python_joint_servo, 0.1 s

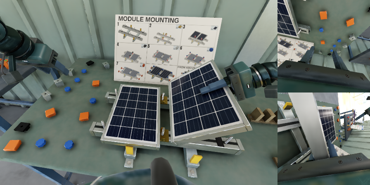R joints 65 61 -60 101 125 -70 31, 451 -165 213, -2 80 -59, -1 59 80, 25. L joints 71 81 -50 124 78 -86 41, 441 351 261, 51 0 -86, -1 100 0, 60. Torso joints 394. Base. Head 8 43. Camera 112 12 508, 72 11 -68, 15 -99 0
right.servo_j([1.134, 1.062, -1.043, 1.766, 2.174, -1.217, 0.536])
right.gripper.move(0.025)
left.servo_j([1.235, 1.406, -0.878, 2.164, 1.368, -1.502, 0.723])
left.gripper.move(0.060)
torso.move(0.394)
base.move(0.000, 0.000, 0.000)
head.move(0.148, 0.750)

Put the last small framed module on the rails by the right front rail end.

right.servo_j([0.902, 1.092, -0.961, 1.687, 2.409, -1.141, 0.230])
right.gripper.move(0.001)
left.servo_j([1.235, 1.408, -0.878, 2.166, 1.368, -1.501, 0.723])
